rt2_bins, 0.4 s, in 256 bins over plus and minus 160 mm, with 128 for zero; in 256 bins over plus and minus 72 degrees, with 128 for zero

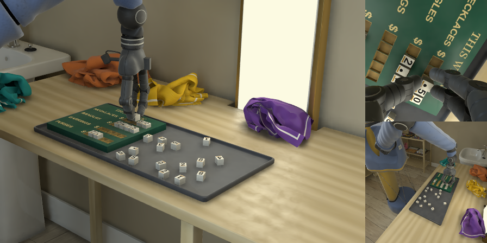R 685 -386 60, 0 0 -100, 100 1 0, 11, tips 0 -18 177, 15 14 177, -15 18 178. Base. Camera -769 -946 629, 90 26 -36, 29 -96 2

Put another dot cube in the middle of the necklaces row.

0 128 128 120 128 128 128 255 128 128 128 128 128 128 128 128 128 128 128 128
